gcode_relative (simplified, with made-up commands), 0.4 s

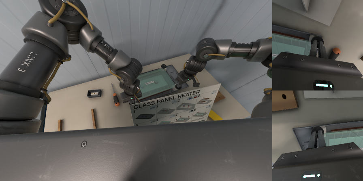R 451 -338 904, 0 0 -100, -39 92 0, 7. L 346 9 903, 0 0 -100, -31 95 0, 7. Base. Camera 116 -4 1454, 49 -3 -87, -6 -100 0

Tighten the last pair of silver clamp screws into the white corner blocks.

T1 G91 G1 X0.0 Y0.0 Z0.0 A0.0 B0.0 C0.0 S0.0
T2 G91 G1 X0.0 Y0.0 Z0.0 A0.1 B0.0 C12.6 S22.2
